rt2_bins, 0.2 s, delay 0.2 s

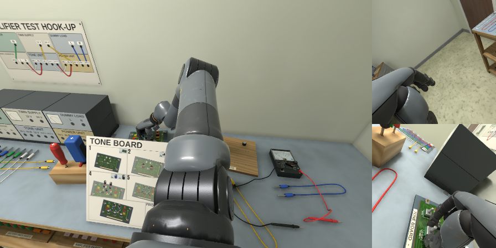R 356 -713 41, 8 2 -100, 99 -15 7, 4, tips 18 31 124, 25 58 125, 6 45 64, -14 43 56. L 556 242 384, 0 0 -100, -100 0 0, 96, tips 17 13 122, 29 -106 123, 6 -107 125, -18 -107 121. Base. Head -83 35. Camera 60 -87 608, 10 -81 -58, -99 -12 0

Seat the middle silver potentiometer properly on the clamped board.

0 128 128 127 128 128 135 255 128 128 128 128 128 128 128 128 128 128 128 128 128 128 128 128 128 128 0 128 128 128 128 128 128 128 128 128 128 128 128 128 128 128 128 128
